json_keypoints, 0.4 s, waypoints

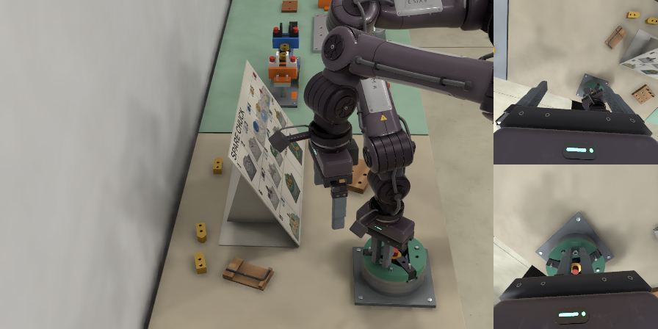R 361 -18 93, 0 -1 -100, 63 -77 0, 15. L 506 82 368, 0 0 -100, 0 -100 0, 110. Base. Camera 757 979 1161, -10 -79 -61, -98 16 -5
{"right": {"points": [360.9, -17.0, 213.1, 349.7, -4.3, 93.0, 371.6, -31.1, 93.1]}, "left": {"points": [506.1, 81.7, 487.9, 505.9, 16.8, 367.9, 506.0, 146.8, 368.0]}, "base": [0.0, 0.0, 0.000]}

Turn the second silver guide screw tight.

{"right": {"points": [361.2, -17.2, 212.9, 343.4, -17.0, 92.9, 378.0, -17.9, 92.8]}, "left": {"points": [506.2, 81.0, 487.8, 506.0, 16.1, 367.7, 506.1, 146.1, 367.9]}, "base": [0.6, -0.1, 0.000]}
